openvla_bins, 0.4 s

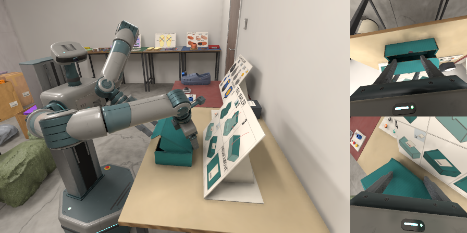R 64 82 832, 22 49 85, 38 75 -53, 110. L -102 49 842, 72 65 23, 13 -46 88, 84. Base. Camera 1367, -4 -89 -46

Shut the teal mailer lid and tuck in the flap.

126 130 129 124 126 124 218 150 135 129 128 128 128 167 128 128 128
